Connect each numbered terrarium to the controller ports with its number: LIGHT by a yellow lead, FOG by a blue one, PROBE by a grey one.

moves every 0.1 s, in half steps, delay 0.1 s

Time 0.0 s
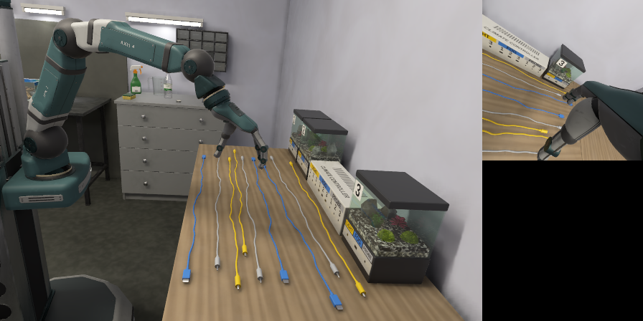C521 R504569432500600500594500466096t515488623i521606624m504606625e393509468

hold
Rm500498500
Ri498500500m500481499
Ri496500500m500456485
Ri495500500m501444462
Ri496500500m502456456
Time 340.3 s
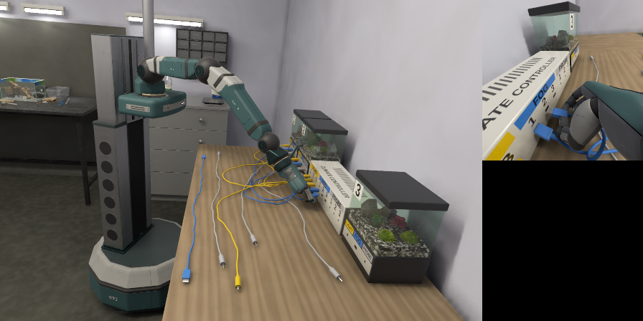C521 R569619483568572516507515401000t512537604i518560608m506545563e472530549

R513500500
R512502499500500500500
R510504500
hold
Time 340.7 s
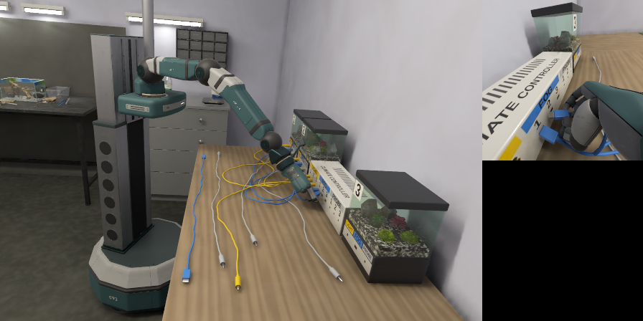C521 R571618483568572516508515401000t509540602i518560608m506545563e473531550

R502506499497500500500
R502506499
hold
R500504500
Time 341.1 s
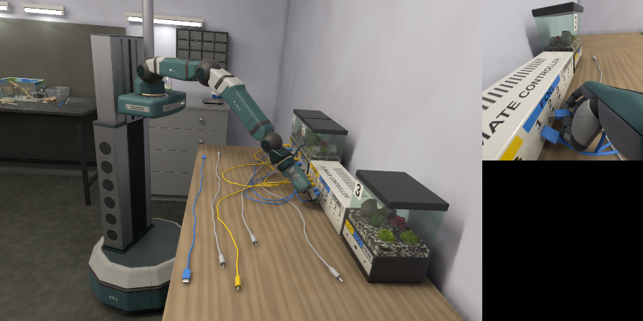C521 R572619484568572516508515401000t509541601i518561608m506545563e473532550

R494504499
R489502499500502500500
R483504498
R479506496
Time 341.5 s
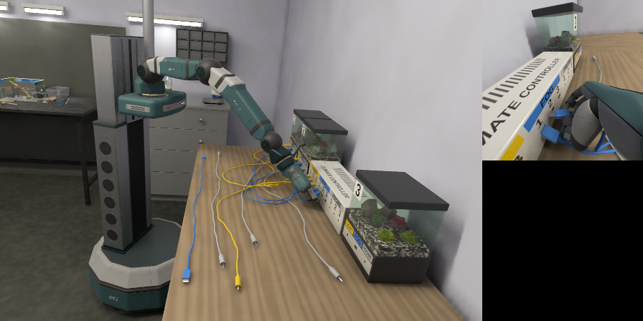C521 R571618484568571516508515401000t509541601i518561609m506545563e473531550

R482506496
hold
R492504493
hold
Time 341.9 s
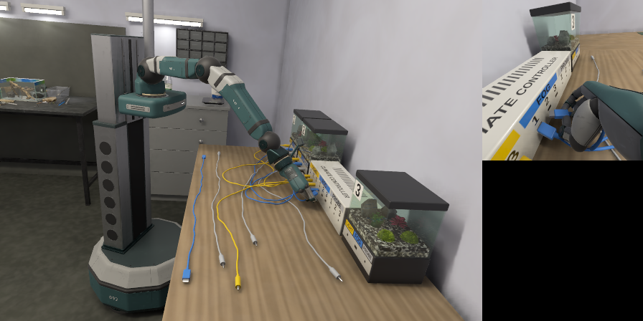C521 R570619484568572516507515401000t510540602i518560609m506545563e472529550

R495502494
hold
R498500497499500498500
hold
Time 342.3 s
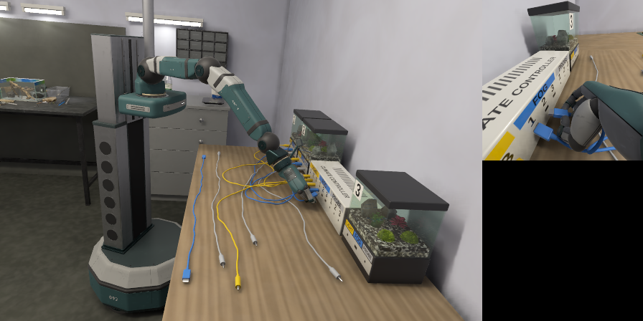C521 R569619483568572516507515401000t512538602i518560609m506545563e472529549

R497498502500500500500
R492498503
R482498493500502500500
R468498472496504498500
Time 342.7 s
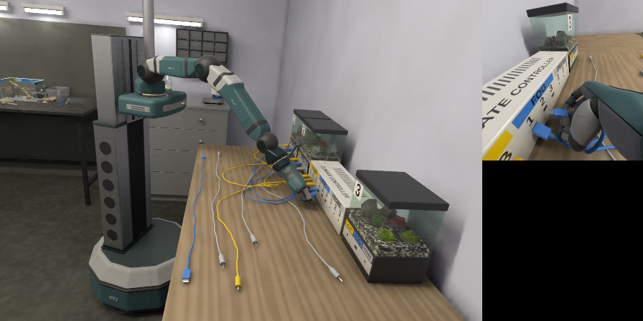C521 R567619483568572515507515401000t512538602i518560609m506545563e472528549

R458498449493506498500
R454498432492508496500
R454502424490508497500
R451502421490508497500
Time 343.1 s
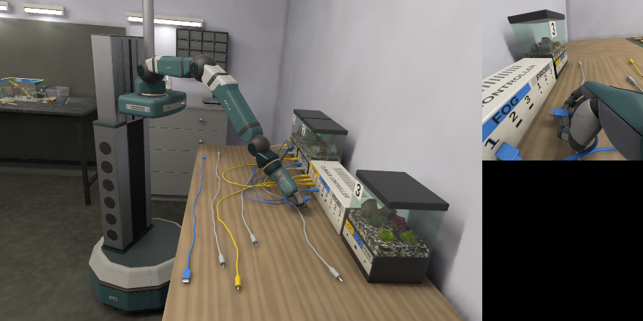C521 R559619471570571508502510400000t512538602i518560609m506545563e468528545

R451504421489508496500
R457506425489508496500
R463516440492506499500
R474522457494504499500
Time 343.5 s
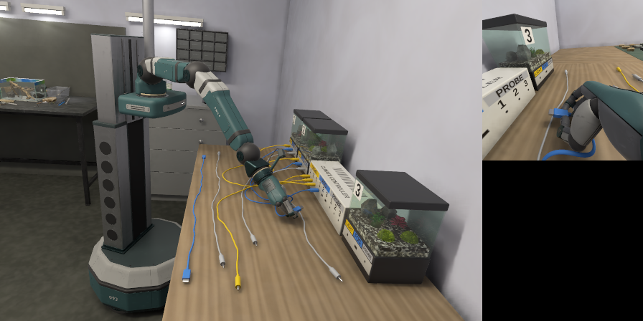C521 R550620455571570499496502400000t512538602i518560609m506545563e463534539

R484522477
R493518491499502498500
R498512497
hold
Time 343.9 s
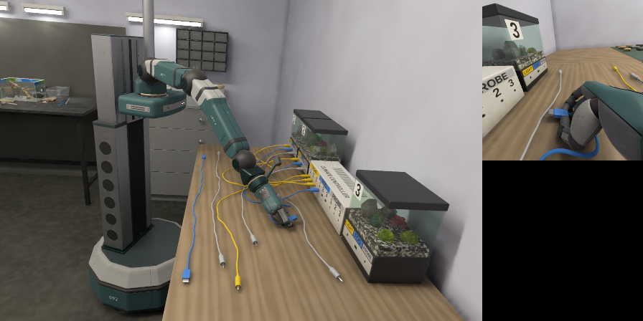C521 R547624451572570496494500400000t512538602i518560609m506545563e461540537

hold
hold
hold
hold
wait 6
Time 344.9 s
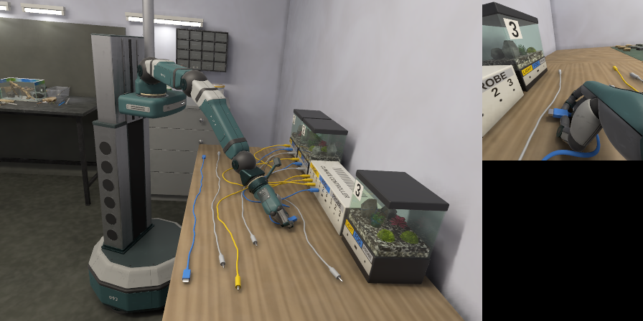C521 R547624451572570496494500400000t512538603i518560609m506545563e461541537

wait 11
Rt508519490i505476483
R499500498t507511496i503485490m500499503
Rt505497502i500499497m500499506
Rt504489504i499508499m500498509
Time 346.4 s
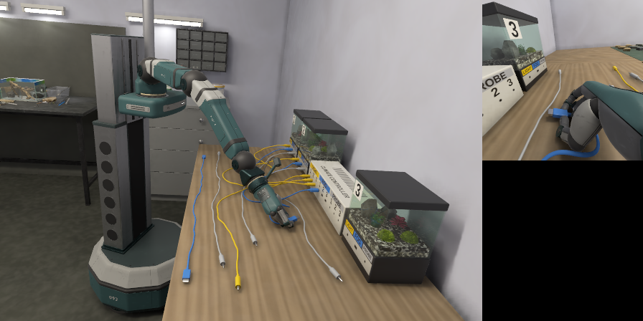C521 R547625450572570496494500400000t513537604i520560609m506544564e461541537

R500494500t503488503i498509499m500499508
R500486500t503488503i498509500m500500506
R498476501t501495500i499504500
R495470504500498503500t500500499i499500500
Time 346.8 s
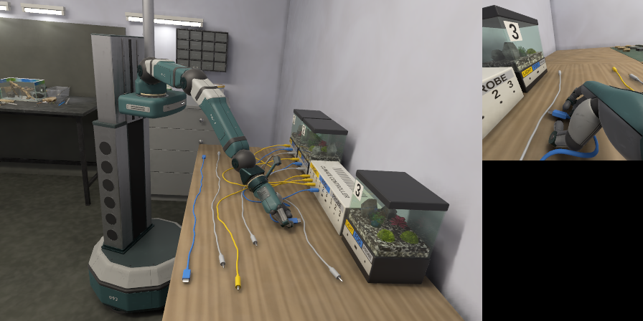C521 R547623450572569496494500400017t517524607i517569607m506543573e461540537

R486472511499496508500
R479478516500494513500i500499500
R478488517501494512500
R483496513502496509500
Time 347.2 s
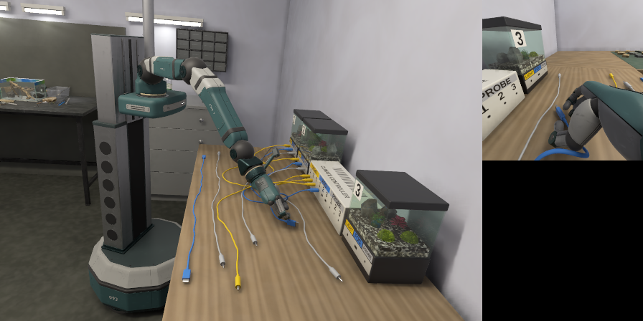C521 R544618453567574498497499400016t517525606i517569608m506543574e461530537

R489500509501496507500
hold
hold
hold
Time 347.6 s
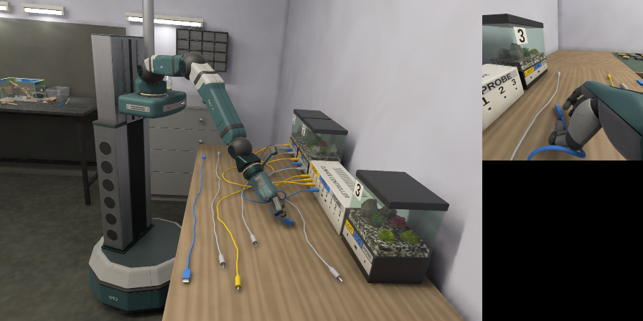C521 R541618454564576499499500400016t517525606i517569608m506543574e460526538

hold
R490496500500502500500
R477492500
R466486501500504500500
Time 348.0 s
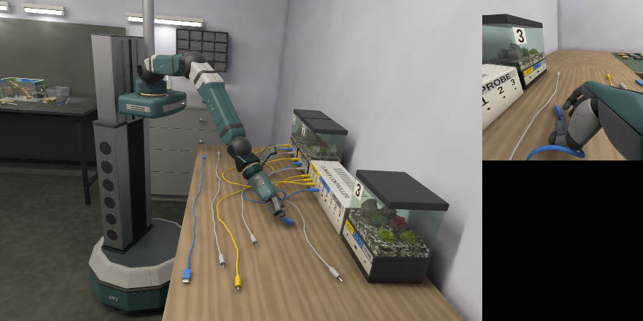C521 R540617454564576499498500400016t517525606i517569608m506543574e460526537

R463484501500504500500
R467488503500504500500
R475492504
R486494501500502500500
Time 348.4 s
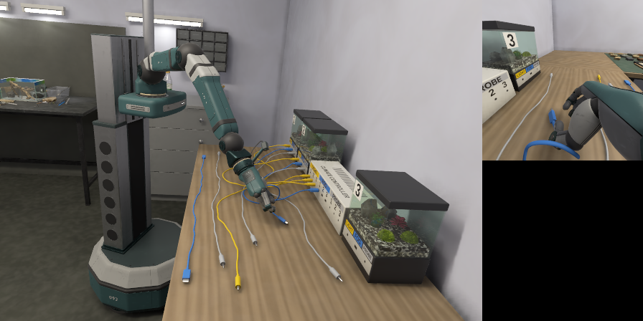C521 R533614455565576497496500400016t517525606i517569608m506543574e457519537

hold
hold
hold
hold
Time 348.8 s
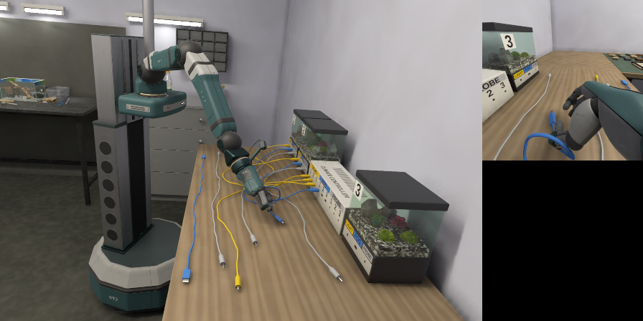C521 R532614455565576497495500400016t517525606i517569608m506543574e456517537

hold
R502500499496496505500t500498500i500501500
R502500499490488510500
R505500496482480519500
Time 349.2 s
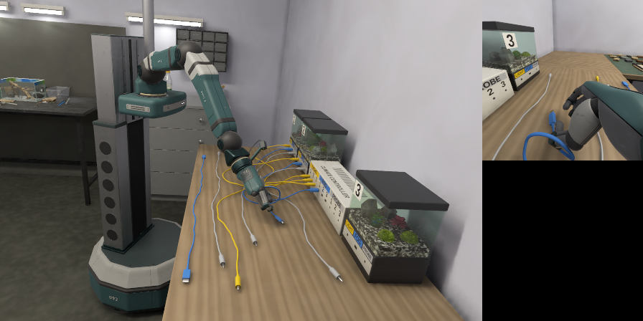C521 R532614455563578497498498400017t517525606i517569608m506543574e456517537

R508498497475472527500i500501500
R510500497470466533500
R510500497469464535500
R512500499467464536500
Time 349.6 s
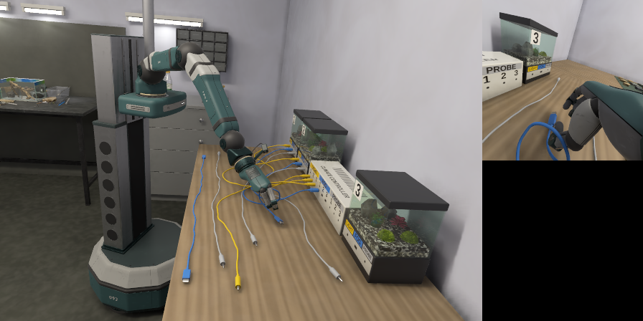C521 R533614454547588492521481404018t517524606i517570608m506543574e457518537

R512500499467464536500
R510500500467464536500
R510502500467464536500
R510502500467464536500
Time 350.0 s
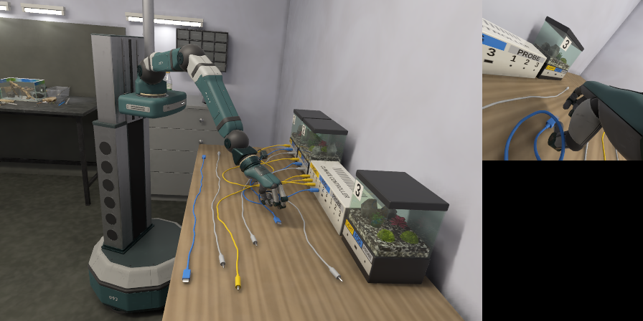C521 R534615453526594480552469421018t517524606i517570608m506543574e458520538

R510502500466464534500
R510502500464464535500
R510504500464464535500
R508504501467466536500
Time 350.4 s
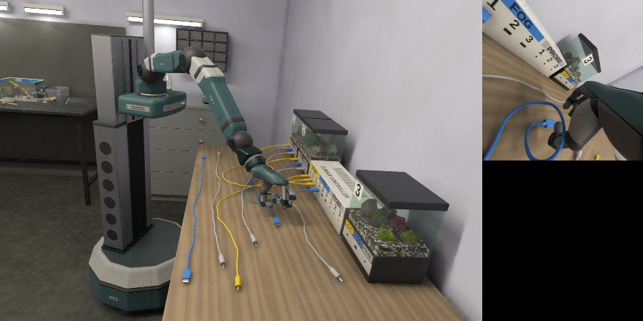C521 R535615452509591460579469447018t517524606i517570608m506543574e460521539

R508504501466466534500
R507504499464466535500
R507506499464466535500
R504506499466468534500
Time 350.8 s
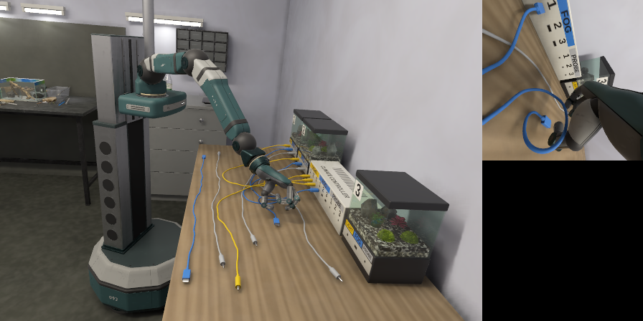C521 R537616451500579438595481476018t517524606i517570608m506543574e462523540

R504506499468472530500
R504504499476480521500
R503502500485486514500
R500500500493494508500
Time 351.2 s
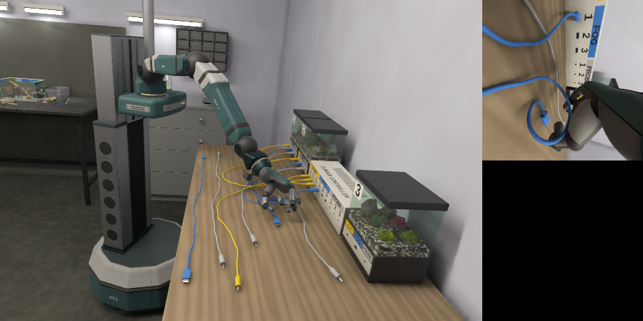C521 R538616450498564423600497496018t517524606i517570608m506543574e463525540

R500500500497498502500
hold
hold
hold
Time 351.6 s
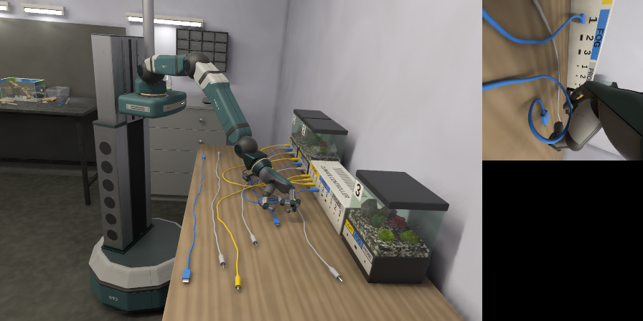C521 R538616450498562422600500498018t517524606i517570608m506543574e463525540

R495512496t500502500i500498500
R489524493t501507498i501493497m500500498
R489530493500502500500t500503499i500497499m500500499
R492528493t501509498i502492497m500500497
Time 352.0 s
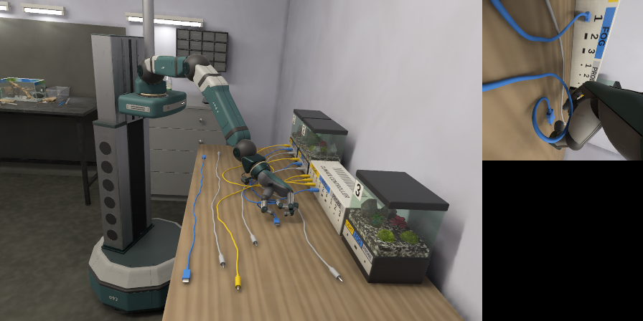C521 R536619449498562422600500497013t517527605i517566606m506543573e463527540

R496526495t500498501i500502502m500500501
R499520498m500500502
R500512500i499505502
Rt500497501
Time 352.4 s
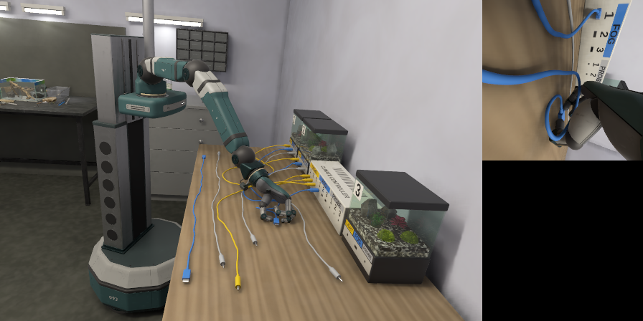C521 R536624448497562422600500496012t517528605i518566607m506543574e463532539

Ri499502501
R500504500501500502500t500498501i499502501
hold
hold
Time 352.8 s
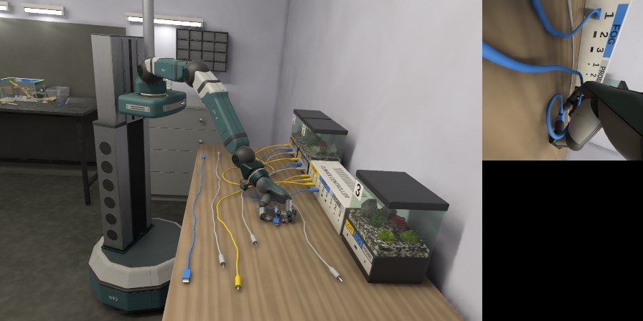C521 R536624449497562422600500496014t517526606i517568607m506543574e463533539

Rt501503501i500496501
Rt501504501
Rt501504500i500495500
Rt501504500i501494500
R497506500
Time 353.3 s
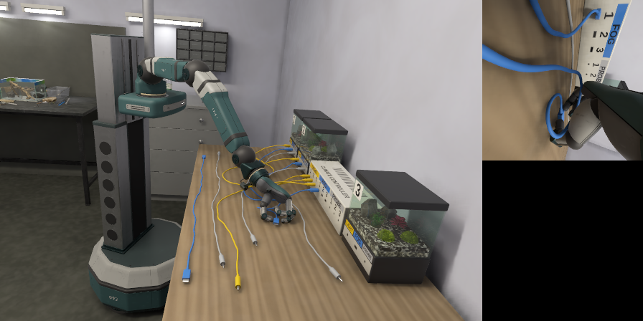C521 R536624449497562422600500496010t517529607i517565608m506543574e463533539

Ri501495500
Rt501497500i501494500
hold
Ri501494500
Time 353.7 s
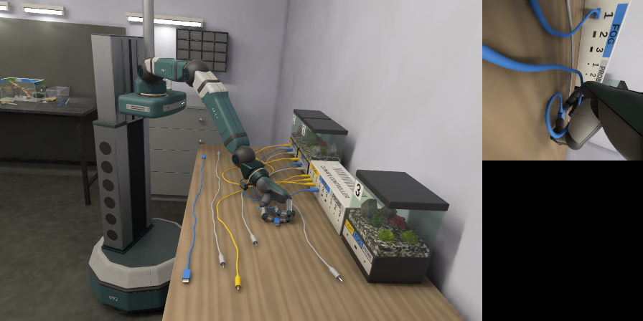C521 R536624448497562422600500496007t517530607i518560608m506543574e463532539

Rt500498500i501494499
Ri501494499
Rt500501500i500498499
Rt501511496i502491494m500500498
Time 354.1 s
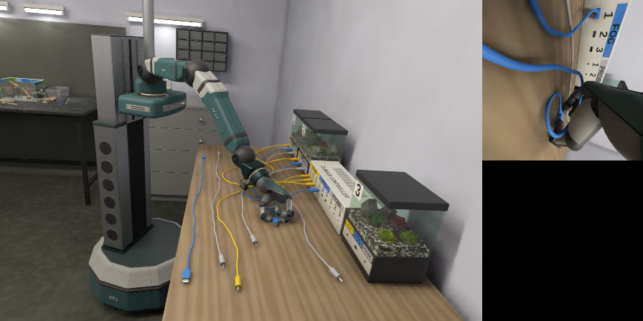C521 R536624448497562422600500496008t518527607i519556608m506543574e463532539

Rt502520491i504483488m500500497
Rt503526486i505478483
Rt503525485i505477483m500500497
Ri506476482m500500497
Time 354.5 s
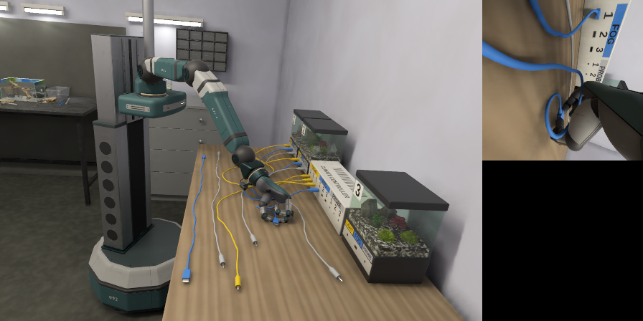C521 R536624449497562422600500496005t517531607i519557608m506543572e463532539

Rt504525483i506475481m500500497
Rm500500497
R500506500
R500498500t504525482i506474480m500500497
R496486501
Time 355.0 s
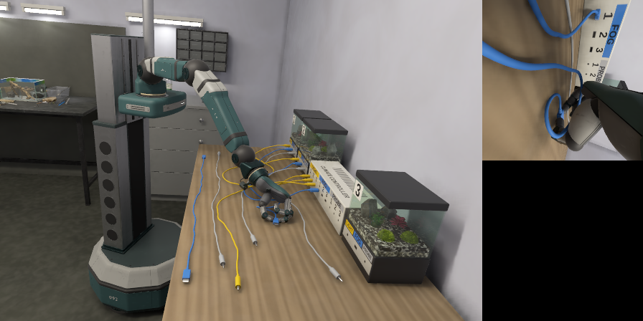C521 R536624449497562422600500496004t517532608i518558609m507543568e463532539

R483472511499498508500t503526482m500500497
R464462523499494516500t502523485i505476483m500500497
R441460538501490527500t502519488i505479486
R420464550500484536500t502519487i505478485m500501498
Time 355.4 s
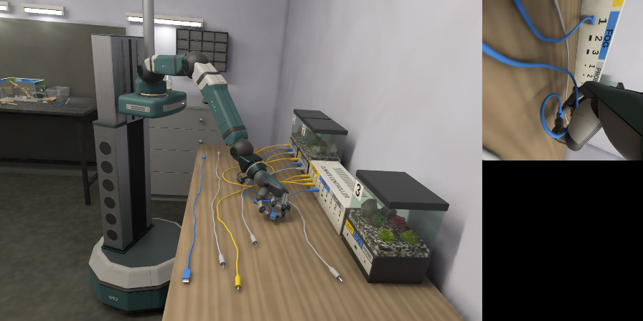C521 R532619451495562422600506499004t518532608i518558610m507544564e462523540

R406466555501482540500t502522485i505476483
R401470559505480542500t503524483i506475481m500502499
R400480560506480541500t503526481i507473479m500501500
R399492558508478539500
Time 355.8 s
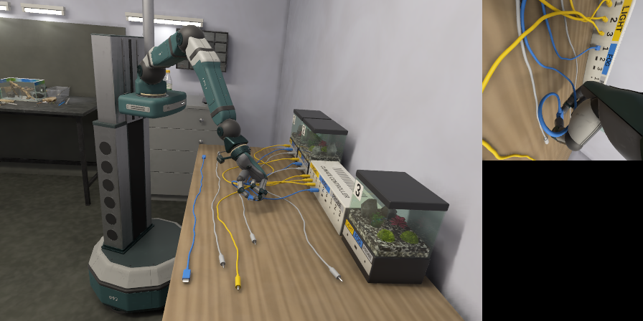C521 R514611463489560421594532511004t518532608i518557610m507545562e456502544

R396504558508478539500
R397512560509476538500
R409512563511472537500
R425508566514468537500
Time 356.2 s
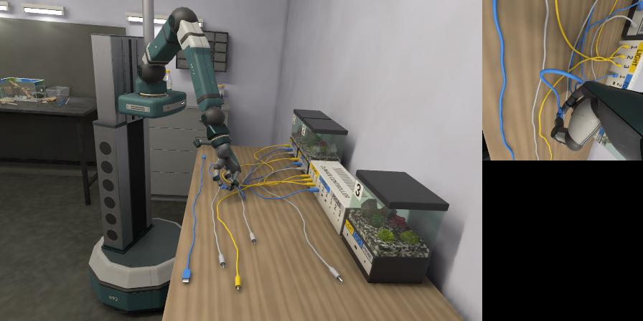C521 R493611476486560421578556528005t518532608i518557610m507545563e449490547

R451504571515462536500
R476502574514456535500
R494500578516450533500
R503500579517448532500
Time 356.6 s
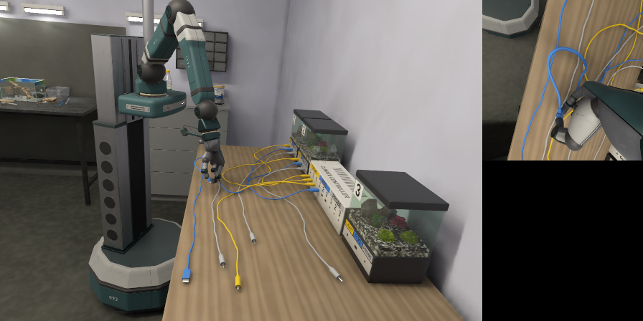C521 R482613491492563423550569552005t518532609i518557610m507545563e446483552

R509506579518446529500
R510508578518446527500
R515512575518446527500
R526516569520444525500
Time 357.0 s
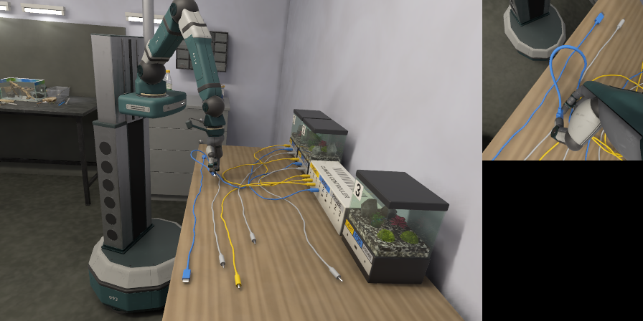C521 R484614508506572431510568572005t518532609i518557610m507545563e449481557

R549516556520444522500
R572512543519446521500
R589514533518448519500
R591516523515454516500
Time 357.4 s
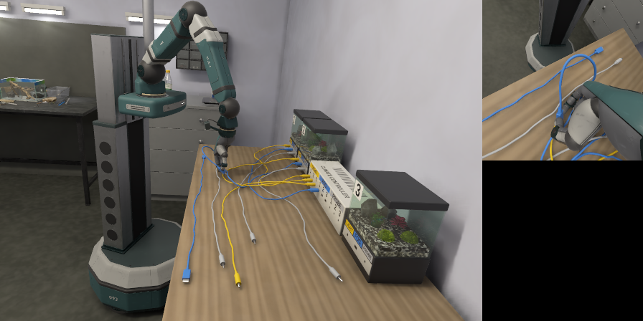C521 R494617521519583447468556576005t518532609i518557610m507545563e457485560

R569516514510468510500
R543512507505482504500
R520506502501492502500
R507502499t503523484i506475482m500500499
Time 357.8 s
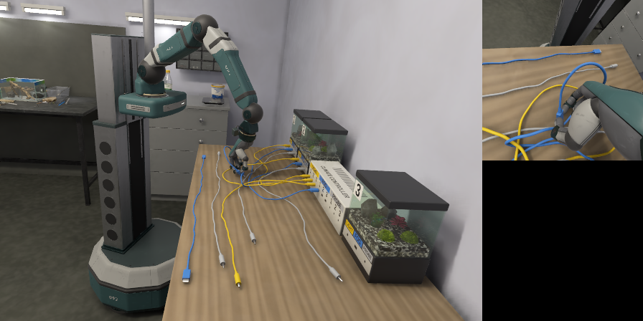C521 R509620526523589460445546570005t518532609i518557610m507545563e467495562

R502502499500500500500t502519487i505478485m500501498
Rt501516490i504482489
Rt501514491i504483490
Rm500499501
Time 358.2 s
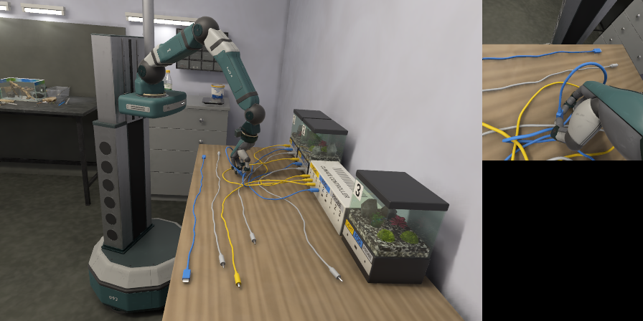C521 R510621526523589460444546569005t518532609i518557610m507546561e467496562

hold
R494500499
R490500500500498500500
R481500502502496499500
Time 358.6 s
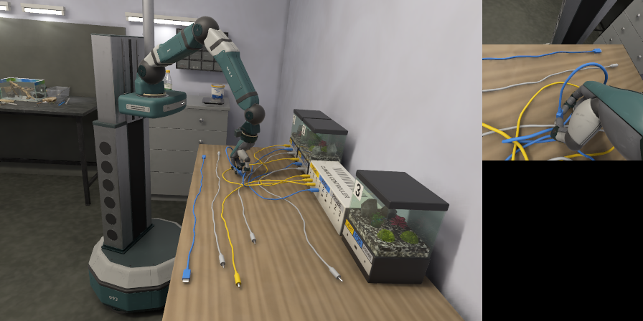C521 R510621526523589460444546569005t518531608i518557610m507545562e467496562

R475502504502494499500
R472502504502494499500
R474502502502494499500
R478502502
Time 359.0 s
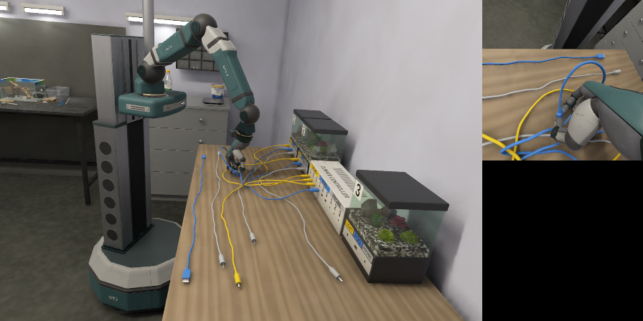C521 R505621526526589462442546567005t518531608i518557610m507545562e465493561

R488500501500498500500
R496500501500498500500
hold
hold
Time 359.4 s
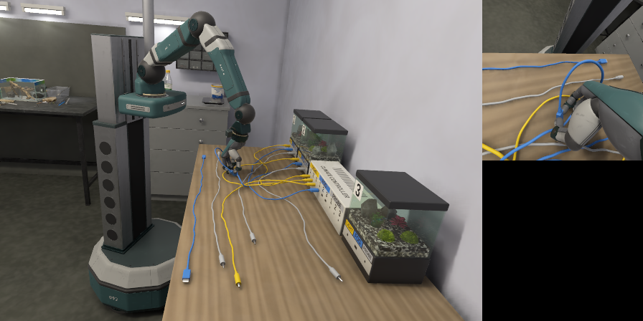C521 R502621527527589463441546566005t518531608i518557610m507545562e464492561

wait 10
Rm500500501
Rt500510494i502489492m500499503
Rt500502497i501500496m500498507
Rt499495499i499509498m500500508
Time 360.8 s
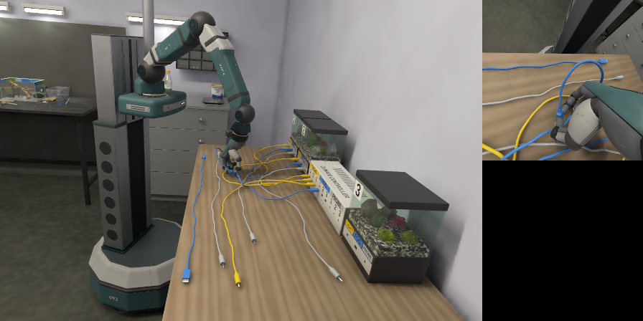C521 R502621527527589463441546566005t518531608i518557610m507545563e464492561

R500492500t499493500i499511498m500501508
R500482500t499492501i499511499m500500504
R498470501499506498500t500497500i500505500m500499504
R498466501496512498500t500500499i500501500
